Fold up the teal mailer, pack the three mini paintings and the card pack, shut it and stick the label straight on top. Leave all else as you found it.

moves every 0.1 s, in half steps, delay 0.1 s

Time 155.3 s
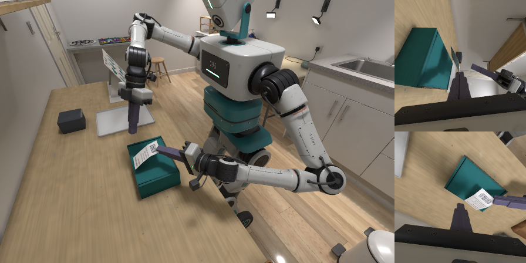C538 R438606379481595475581501442000e440528471 L464614371414514549478403489000e597611335

R501506488498496500500
hold
L502502500
R500500498
hold
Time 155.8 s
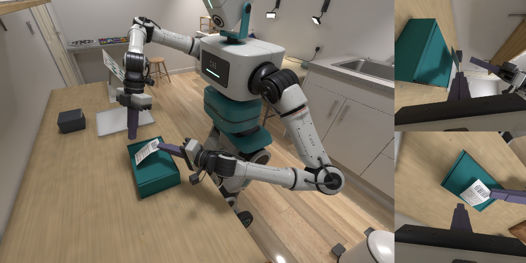C538 R438607376483595474583500444000e440531467 L463615374414514549478403489000e596612335

hold
hold
hold
R500498502
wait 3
R520522478 L498520500
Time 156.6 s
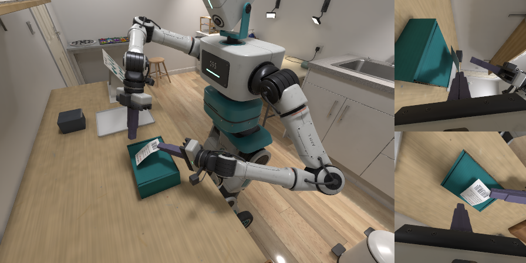C538 R438607376483595474583500444000e440531467 L463615374414514549478403489000e596612335

R537544461 L496538502
R528544470 L500538502
R509532489500500500500 L504530502
R500526500e500506496 L504528504
R500528500 L506528504
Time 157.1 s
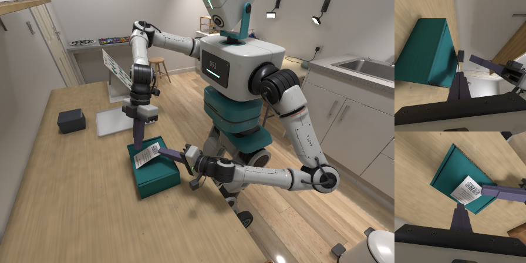C538 R444616371483595474583500444000e442535460 L463622375414514549478403489000e597615339

R502526500 L506528504
R500526502 L506526502
R500514500 L504516502
R500504500
R500500500
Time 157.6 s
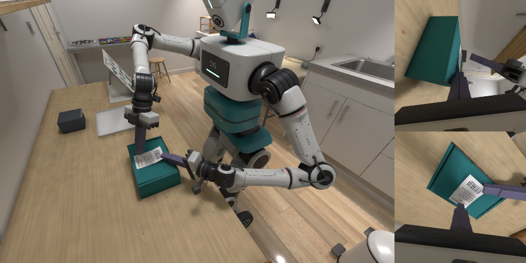C538 R444622371483595474583500444000e441537459 L465629375414514549478403489000e598617344

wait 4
L502500500
hold
hold
hold
R500520500
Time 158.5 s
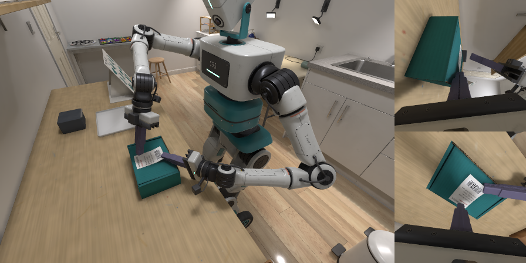C538 R444622371483595474583500444000e441537459 L465629375414514549478403489000e598617344

R500538500
R500538500
R500528500
R500522500
R500518500 L500498500500500500510
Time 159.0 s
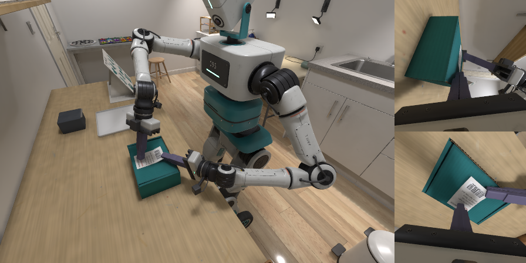C538 R444629371483595474583500444000e441541458 L465629375414514549478403489000e598617344

R500510500 L500496500
L500496500
hold
hold
hold
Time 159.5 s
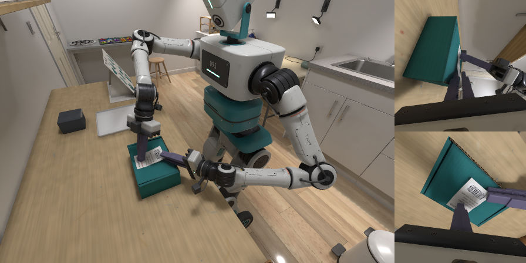C538 R444631371483595474583500444000e441542458 L465628375414514549478403489010e598617344

L504500498
L517498491
L532494479
L546490472e544482519
R500504500 L549484466500500500520e548478520
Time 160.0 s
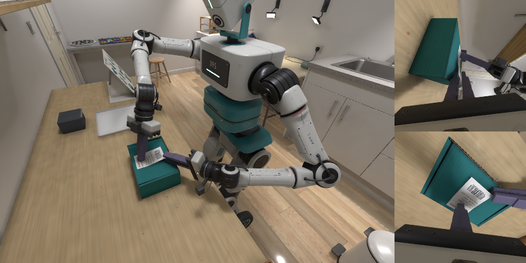C538 R444631371483595474583500444000e441542458 L469627373414514549478403489010e602615344

R504490502 L539468455e534474501
R510476505 L524450446500500502540e521470480
R529476514 L517440440500500502540e512470473
R546488522 L516438443500500500523e508472475
R538508519 L509460465e505484486
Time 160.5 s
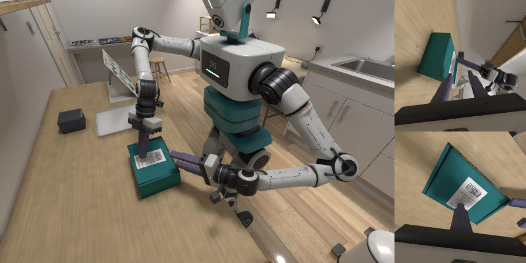C538 R447628372483595474583500444000e441539459 L479617360414514549478403489056e610607343

R519524509 L501486490e502496496
R506526504 Le500502502
R500518502
R500508500
R500504500
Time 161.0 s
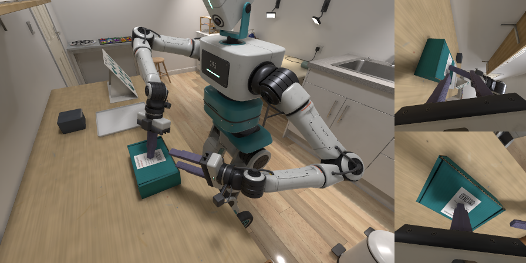C538 R452631375482595474583500444000e441539458 L480612356414514549478403489060e611605341

R504492502
R510480505
R529478514
R548490524
R540506519
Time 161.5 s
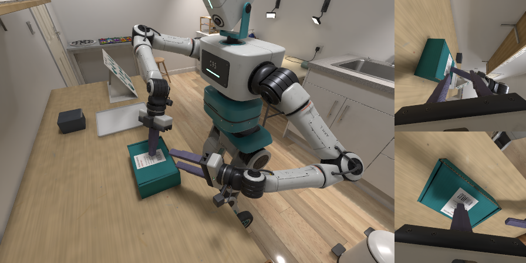C538 R455628376483595474583500444000e441537459 L480612356414514549478403489060e611605341

R519518509
R504522502
R500518500e502504494
R500510500
hold
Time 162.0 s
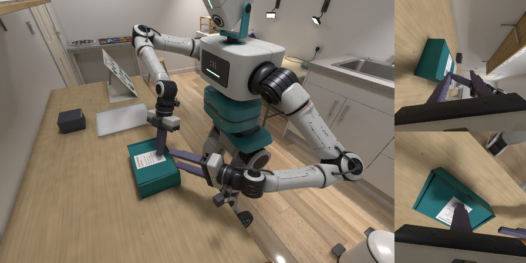C538 R461631379483595474583500444000e442537458 L480612356414514549478403489060e611605341

hold
hold
hold
R498464504 L508494477500500500506
R497426514500500500526 L516488455500500500511
R489416537 L520486448
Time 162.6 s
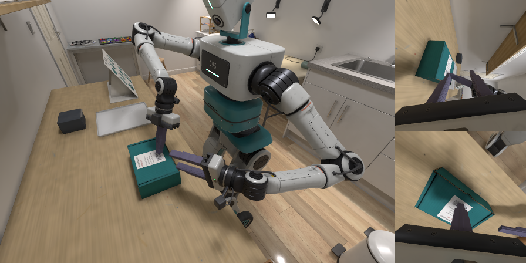C538 R460626380482595474583500444000e442536459 L481611352414514549478403489060e611605341

R483430562502500500540 L518486448500500500516
R478438574502500498540 L516486449
R476442580500500500540 L516488449500500500506
R474442582500500500537e502474600 L516488449
R476444580502500500530e508478598 L516486449500500502506
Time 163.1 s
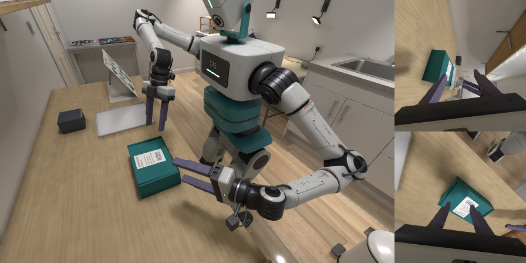C538 R455608398482595473583500444071e440526480 L486607338414514549478403489084e611603339

R481456564e508488580 L516486449
R486468545 L516488453
R492484525 L510492469
R499496508 L503498490
hold
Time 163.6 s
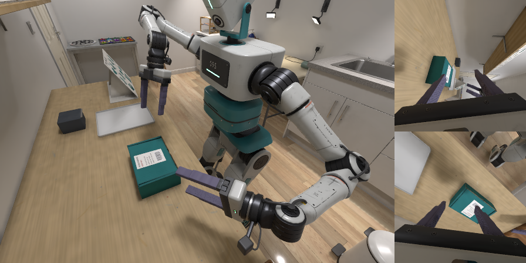C538 R451598411483595474583500444090e442523499 L490604327414514549479403489090e610602336

hold
hold
hold
hold
hold
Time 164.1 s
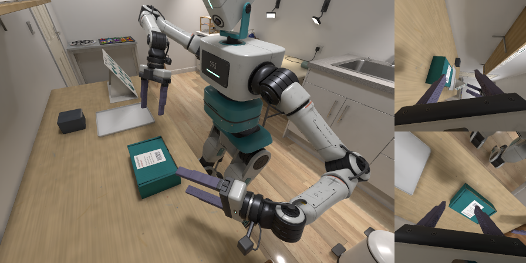C538 R451599411483595474583500444090e442523499 L490604327414514549479403489090e610602336

hold
hold
hold
hold
hold
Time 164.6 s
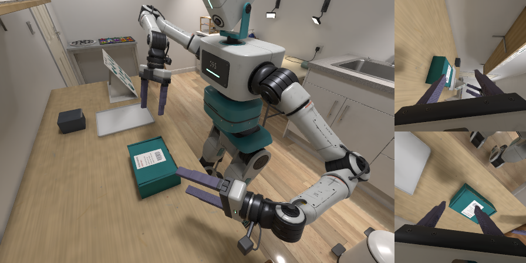C538 R451599411483595474583500444090e442523499 L490604327414514549479403489090e610602336

done
